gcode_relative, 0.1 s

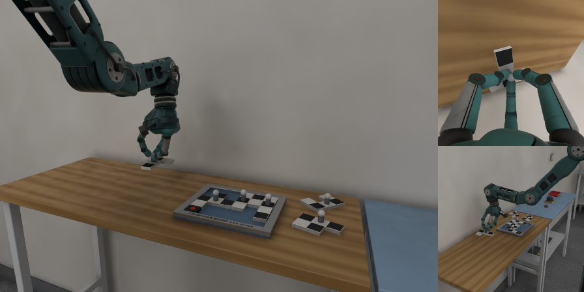R 560 -101 97, 30 33 -89, 71 55 44, 9, tips 0 -13 152, 11 6 152, -11 6 152. Camera -274 -293 328, 97 0 -24, 0 -100 1

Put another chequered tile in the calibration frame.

G91 G1 X0.5 Y-6.5 Z1.5 A0.6 B-0.4 C-4.0 S0.0
